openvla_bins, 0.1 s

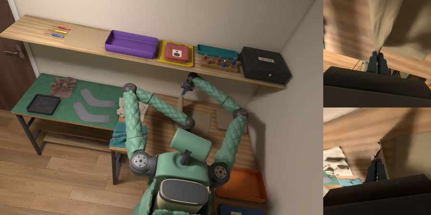R 201 -130 1957, -32 62 71, 94 29 17, 4. L 147 250 1734, -28 64 72, 95 26 14, 5. Base. Camera 1547, 15 -67 -73

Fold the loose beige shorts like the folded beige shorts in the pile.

141 130 128 129 124 131 3 135 129 128 129 126 131 6 128 128 128
